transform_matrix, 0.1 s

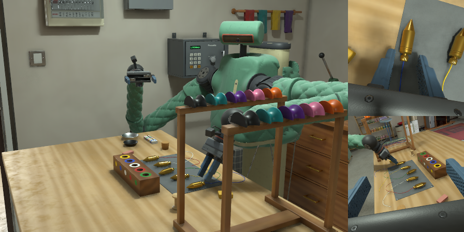R 602 -69 279, 32 95 -7, 95 -32 0, 110. L 670 514 41, 55 -3 -84, -5 -100 0, 32. Camera 1384 1467 537, -51 -82 -24, -85 53 0
right matrix: 0.019 0.948 0.318 0.602 0.069 -0.318 0.945 -0.069 0.997 0.004 -0.072 0.279; gripper: 0.110
left matrix: 0.836 -0.052 0.546 0.670 -0.044 -0.999 -0.028 0.514 0.546 -0.001 -0.838 0.041; gripper: 0.032

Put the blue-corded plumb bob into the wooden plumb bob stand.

right matrix: 0.018 0.948 0.318 0.602 0.069 -0.318 0.945 -0.068 0.997 0.005 -0.071 0.279
left matrix: 0.837 -0.052 0.545 0.669 -0.043 -0.999 -0.029 0.516 0.546 0.001 -0.838 0.036; gripper: 0.026
